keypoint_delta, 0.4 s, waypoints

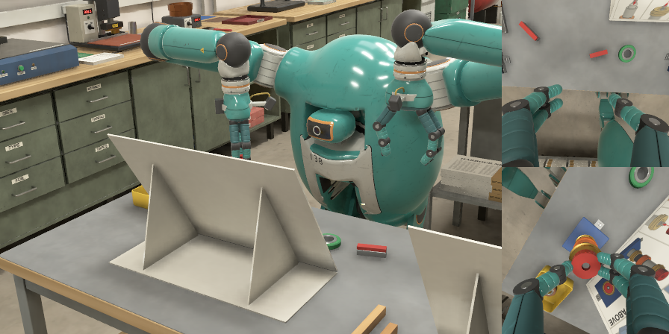R -46 479 1339, 0 100 -1, 10 -1 -99, 32, tips 0 -25 144, 12 24 146, -12 24 146. L 282 431 1188, 0 100 0, -82 0 58, 68, tips 0 43 146, 12 -42 146, -12 -42 146. Base. Camera 637, -2 35 94, 100 5 0

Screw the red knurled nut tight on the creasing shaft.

R500498499529500476468500525t500531486i500477492m500476491 L500500500497499503504499498t500500500i500499500m500499500
